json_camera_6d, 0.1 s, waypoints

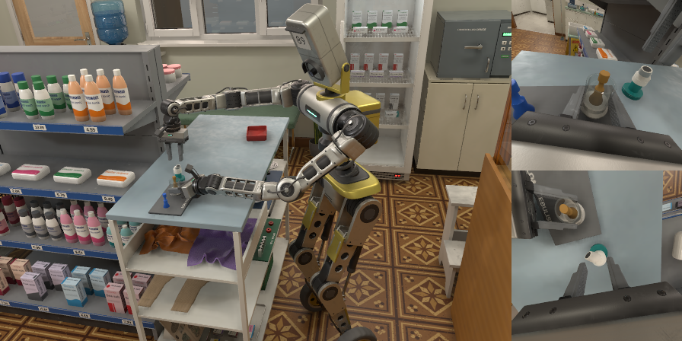R -327 -53 1747, 2 90 43, -97 -8 21, 36. L -315 67 1691, -80 7 60, 52 -43 74, 43. Base. Camera 1751, -5 -88 -47
{"right": {"position": [-0.327, -0.053, 1.747], "rotation": [-0.229, 0.418, -0.879, -0.973, -0.083, 0.214], "gripper": 0.036}, "left": {"position": [-0.315, 0.067, 1.691], "rotation": [-0.314, -0.898, -0.308, 0.519, -0.434, 0.737], "gripper": 0.043}, "base": [0.000, 0.000, 0.000]}

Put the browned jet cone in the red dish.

{"right": {"position": [-0.326, -0.068, 1.730], "rotation": [-0.281, 0.354, -0.892, -0.960, -0.118, 0.255], "gripper": 0.032}, "left": {"position": [-0.315, 0.067, 1.691], "rotation": [-0.319, -0.898, -0.303, 0.517, -0.433, 0.739], "gripper": 0.033}, "base": [0.000, 0.000, 0.000]}
